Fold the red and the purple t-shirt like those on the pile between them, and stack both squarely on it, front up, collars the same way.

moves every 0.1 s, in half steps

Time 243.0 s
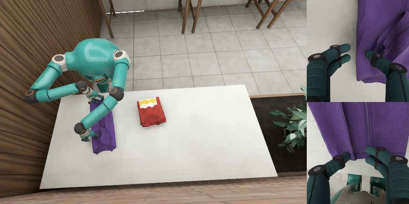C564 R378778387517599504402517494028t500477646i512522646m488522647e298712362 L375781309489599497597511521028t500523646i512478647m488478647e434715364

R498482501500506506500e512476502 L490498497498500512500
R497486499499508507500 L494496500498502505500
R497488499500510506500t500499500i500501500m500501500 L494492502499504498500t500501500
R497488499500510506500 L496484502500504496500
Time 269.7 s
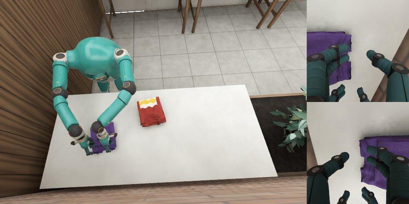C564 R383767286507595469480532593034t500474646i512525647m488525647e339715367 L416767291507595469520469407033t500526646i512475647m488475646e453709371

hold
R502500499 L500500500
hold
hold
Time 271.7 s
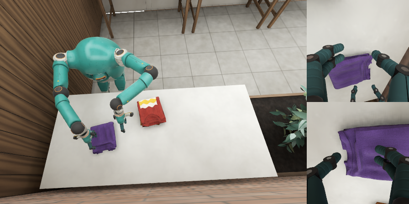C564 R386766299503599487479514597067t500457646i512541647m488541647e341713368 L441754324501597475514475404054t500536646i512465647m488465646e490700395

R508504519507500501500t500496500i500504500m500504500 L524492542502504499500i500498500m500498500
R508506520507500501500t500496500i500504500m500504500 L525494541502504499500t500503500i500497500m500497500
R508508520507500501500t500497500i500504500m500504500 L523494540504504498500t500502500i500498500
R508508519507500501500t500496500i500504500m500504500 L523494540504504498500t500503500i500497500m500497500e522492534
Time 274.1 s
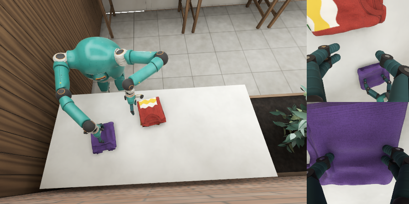C564 R393780315500600504479496598094t500444646i512555647m488555647e342720367 L456750355501598479504479402069t500544646i512458647m488457646e506699422

R500514500
R500514500
R500512500
R500510500
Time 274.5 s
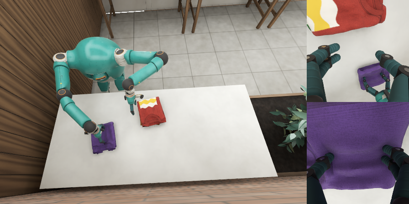C564 R393783316500600504479496598094t500444646i512555647m488555647e343721367 L456750355501598479504479402069t500544646i512458647m488457646e506699422

R500510500
R500510500
R500510500t500501500
hold
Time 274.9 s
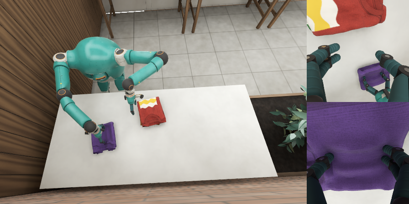C564 R393784315500600503478497598095t500443645i512555647m488555647e342722367 L456750355501598479504479402069t500544646i512458647m488457646e506699422

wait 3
Rm500499499
hold
hold
R498508501m500499500
Ri500499500
hold
Rm500498501
Rt500501501
hold
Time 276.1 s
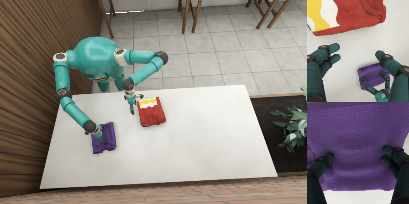C564 R393784315500600503478497598094t500444645i512555647m488555646e342722367 L456750355501598479504479402069t500544646i512458647m488457646e506699422

R500508504503504501500
R500508511503514501500
R500508517503520501500
R501508519503522501500
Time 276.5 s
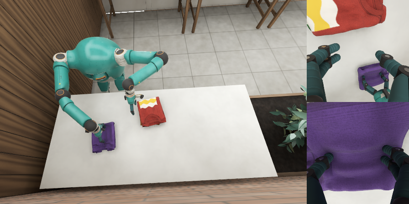C564 R394784317500600503489497599095t500442646i512554647m488554647e340721367 L456750355501598479504479402069t500544646i512458647m488457646e506699422

R501508519503522501500
R502508521503524501500t500503500i500500499
R502506521503524501500t500504500m500501500e484496498
R502506521502524499500e485492495
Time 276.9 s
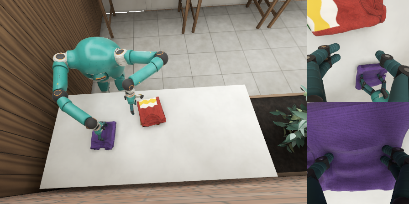C564 R394784321500600503504497600094t500443645i512554646m488553647e337720366 L456750355501598479504479402069t500544646i512458647m488457646e506699422

R502506521502524499500i500501500
R502506521503526501500i500502500m500502500
R502506521503526501500i500502501
R502506521502526499500t500503501
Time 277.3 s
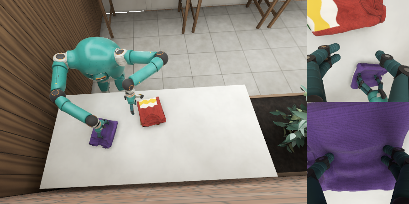C564 R395784326501600503524497597094t500444645i512556646m488555647e334719365 L456750355501598479504479402069t500544646i512458647m488457646e506699422

R502506521502528499500
R503506523502528499500m500501500
R503506524502526499500
R503506523502528499500e491490499
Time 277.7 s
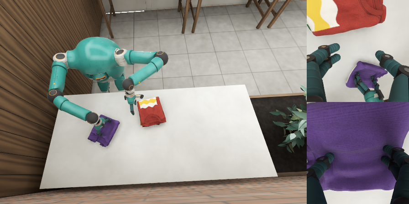C564 R395784330502600502543497590094t500444646i512556647m488555647e330718365 L456750355501598479504479402069t500544646i512458647m488457646e506699422

R503506523502528499500t500503500
R501506523502528499500i500499500
R503506524504530498500m500501500
R503506524504530500500t500502500
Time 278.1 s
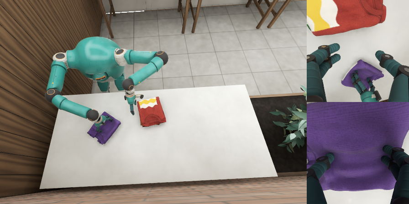C564 R396784335503600502561496579093t500445645i512555647m488555647e328715365 L456750355501598479504479402069t500544646i512458647m488457646e506699422

R503506524503528501500
R503506524502530499500
R503506524502530499500t500501501
R502504525502530499500
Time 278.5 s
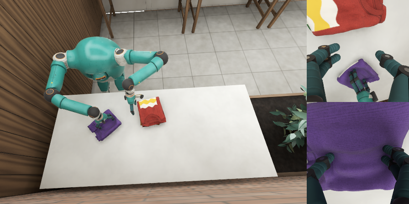C564 R396784340503600502577497564094t500444645i512555647m488555647e327714364 L456750355501598479504479402069t500544646i512458647m488457646e506699422

R502504525502530499500e494488500
R503506524502530499500
R504506526502530499500
R504506526501532497500t500502500
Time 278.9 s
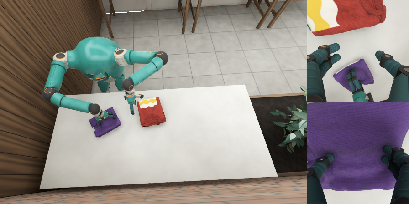C564 R397784345503600501589497546094t500444646i512555647m488555647e326712365 L456750355501598479504479402069t500544646i512458647m488457646e506699422

R504506526501532497500
R502506527502530499500
R502506525502530499500m500501500
R503506524502532499500
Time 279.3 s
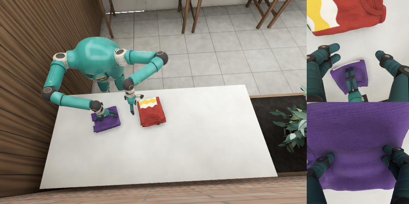C564 R398784350504600500597497524094t500444646i512555647m488555647e325711365 L456750355501598479504479402069t500544646i512458647m488457646e506699422

R504506520502526499500t500501500
Re498496501
hold
R499504503
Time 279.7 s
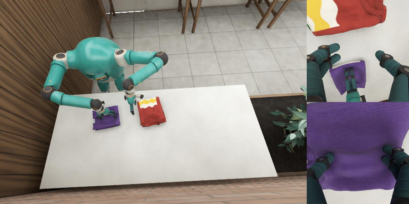C564 R398784352503600500599497516094t500444645i512555647m488555647e326709365 L456750355501598479504479402069t500544646i512458647m488457646e506700422

hold
hold
hold
R500506511501514497500
R502506521501526497500t500500501
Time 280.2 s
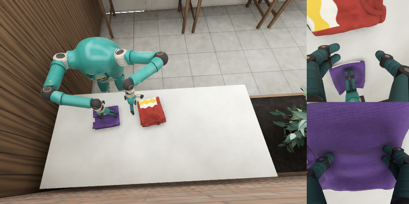C564 R398784352504600500599496512094t500444645i512555647m488555647e325709365 L456750355501598479504479402069t500544646i512458647m488457646e506700422

R504506526502530499500
R504506526502530499500m500500499
R504506526501530497500e499488503
R503506524501532497500
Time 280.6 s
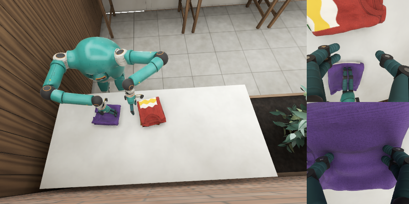C564 R399784358504600499599496488095t500443646i512555647m488555646e326707366 L456750355501598479504479402069t500544646i512458647m488457646e506699422

R504508526501532497500
R504508526501530497500
R502508527501530497500m500500501
R503508524499530498500t500502500
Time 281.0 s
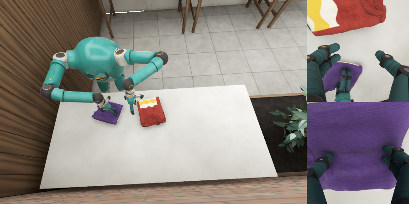C564 R400784363503600498594496466095t500444646i512555647m488555646e327705366 L456750355501598479504479402069t500544646i512458647m488457646e506699422

R503508524499530498500
R504508526501530497500e506488504
R504508526501530497500t500501500
R504508526501530497500m500499500
